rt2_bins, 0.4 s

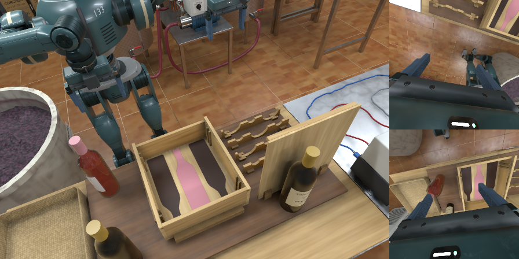R 468 -34 378, 0 0 -100, 0 100 0, 110. L 364 426 391, 0 0 -100, 0 -100 0, 110. Base. Camera 1092 20 876, -61 20 -77, 42 90 -9

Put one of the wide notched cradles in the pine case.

0 128 128 128 128 128 128 0 128 128 128 128 128 128 0 175 176 125
